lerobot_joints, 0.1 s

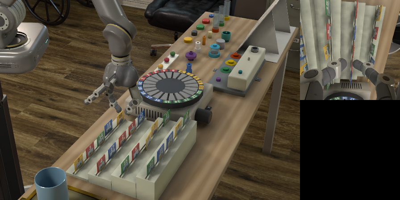R joints 1 30 -29 116 -146 -46 -11, 492 -204 216, 0 0 -100, -93 36 0, 12, tips 0 -19 176, 30 122 159, 0 16 178, -30 122 159. Torso joints 941. Base. Camera 678 -1537 1104, -6 84 -54, 100 7 0
{"j1.pos": 0.9, "j2.pos": 30.0, "j3.pos": -28.8, "j4.pos": 116.3, "j5.pos": -145.8, "j6.pos": -45.5, "j7.pos": -11.0, "grip.pos": 8, "thumb_x.pos": 0.0, "thumb_y.pos": -19.2, "thumb_z.pos": 176.0, "index_x.pos": 30.3, "index_y.pos": 122.5, "index_z.pos": 159.0, "middle_x.pos": 0.0, "middle_y.pos": 16.2, "middle_z.pos": 177.7, "ring_x.pos": -30.3, "ring_y.pos": 122.5, "ring_z.pos": 159.0, "t1.pos": 940.9, "forward.pos": 0.0, "left.pos": 0.0, "turn_left.pos": 0.0}

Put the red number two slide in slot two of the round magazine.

{"j1.pos": 0.9, "j2.pos": 33.9, "j3.pos": -26.2, "j4.pos": 118.1, "j5.pos": -143.4, "j6.pos": -39.0, "j7.pos": -14.2, "grip.pos": 8, "thumb_x.pos": 0.0, "thumb_y.pos": -19.2, "thumb_z.pos": 176.2, "index_x.pos": 30.3, "index_y.pos": 125.7, "index_z.pos": 155.8, "middle_x.pos": 0.0, "middle_y.pos": 16.5, "middle_z.pos": 177.9, "ring_x.pos": -30.3, "ring_y.pos": 125.7, "ring_z.pos": 155.8, "t1.pos": 941.0, "forward.pos": -0.1, "left.pos": 0.0, "turn_left.pos": 0.0}
